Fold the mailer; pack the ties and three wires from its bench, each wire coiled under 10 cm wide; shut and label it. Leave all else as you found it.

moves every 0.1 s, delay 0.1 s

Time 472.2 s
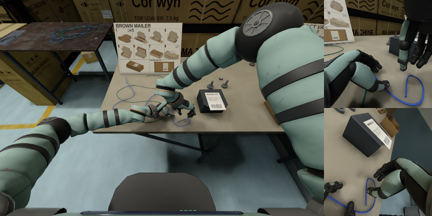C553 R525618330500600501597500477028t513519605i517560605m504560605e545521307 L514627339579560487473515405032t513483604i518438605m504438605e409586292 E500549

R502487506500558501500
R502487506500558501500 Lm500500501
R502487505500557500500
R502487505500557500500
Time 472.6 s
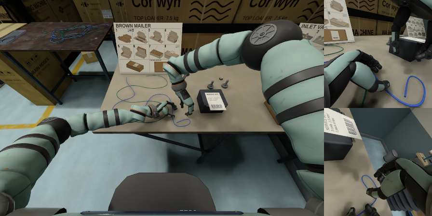C553 R525612333500600500544500410030t513518605i517561605m504560605e554528310 L514627339579560487473515405032t513483604i518438605m504438605e409587291 E500549

R502491503500558501500
R502495501501558501500 Lt496502500m499500500
R501498500501558500500 Lt496502501
R501499499501558501500e546493485
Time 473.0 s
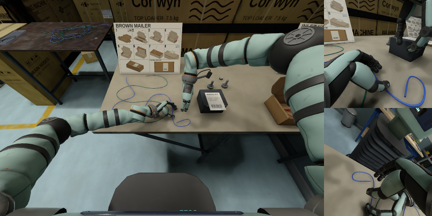C553 R525608335501600500459500409030t513518605i517561605m504560605e572529308 L514627339579560487473515405032t513484604i518438605m504438605e409587291 E500549

R501499498501558501500
R500498498500555501500
R500498498500534502500
R500498498501512501500
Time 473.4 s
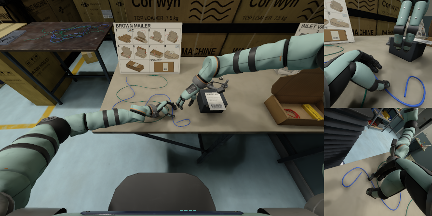C553 R525608336501600499404501472030t513518605i517561605m504560605e589524301 L514627339579560487473515405032t513483605i518438605m503438605e409586292 E500549

hold
hold
hold
R500499499 Lt497502499
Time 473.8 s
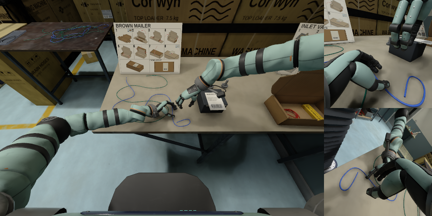C553 R526608335500600500401500483030t513518605i517561605m504560605e591523300 L514627339579560486472515405032t513483605i518438605m503438605e409586292 E500549

hold
R500499498
Lt497502500m501500500
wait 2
R498507494500515500500t500505500i500496500m500495500 L500496500497498501500t497504500i500499500m500498500
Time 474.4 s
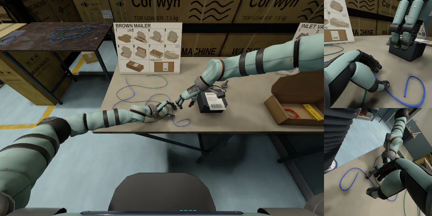C553 R526608335500600500402500483030t513518605i517561605m504560605e591523300 L514627339579560487473515405032t513483604i518438605m504439605e409586292 E500549

R496515489500530500500 L500492501494496501500t497506500i500496500m500496500
R496517487501535500500i500496500m500496500 L497489501493495501500t499505500
R495517486501535501500t500504499i500499500m500499500 L492491500494495502500t502502500m500497500
R494517487500535501500t500509498i500495499m500498499 L489495500t502501500i500497500m500497500
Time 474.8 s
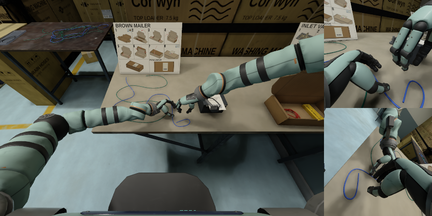C553 R524615331500600500403500525021t513522605i517557605m504556605e589519299 L513624340579560486478506403041t510488604i518435605m504435605e408584293 E500549

R495516488500536500500t499500500i500499500m499500500 L489500500501501500500
R497512491501536500500t500498500m500501500e470495509 L493504499505504499500
R499510494501533499500t500496501m500501501e482505508 L498506498507505498500
R501513495500521499500e497517507 L501506498506505499500
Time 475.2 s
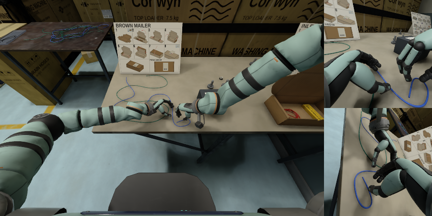C553 R523622327499600500429499571019t513524604i518555605m503556605e578514303 L510625340578561486476509403043t512489604i518433605m504433605e406582292 E500549

R501516497500503499500t500496500i500503500m500503500e508525506 L502505498505504499500t501500500
R502511499500477500500t500491500i500509500m500508499e521522500
R502502501501454500500t500489500i500510500m500510500 Lt499499500
R503501500500443500500i500508500m500508500 L503500498t499495500i500503500m500501500
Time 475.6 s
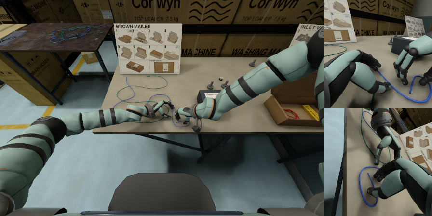C553 R522628327500600500421500561029t513519604i518561605m503561605e581523304 L510628340579560486472515405043t514488604i518433605m504432605e406585291 E500549

R504500501500441500500 L504500498501500500500t499491499i500506500m500503500
R505499501500442500500 L505500499502501500500t500484497i500511499m500506499
R504499501499442499500 L506499499t500483497i500511499m500507499
R503500502499441499500 L506499498501501500500t500487497i500509498m499507499
